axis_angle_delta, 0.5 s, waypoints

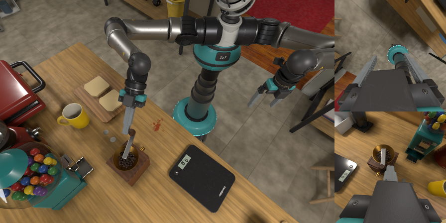R 450 -416 175, 66 -25 -71, -34 -94 2, 0. L 344 102 160, 0 0 -100, 0 -100 0, 80. Camera 701 -304 746, -49 5 -87, 4 100 3

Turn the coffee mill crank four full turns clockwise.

right position: 3.9 7.5 0.0; rotation: 0.81 -0.29 0.51 0.4; gripper: 0.0
left position: 0.0 0.0 0.1
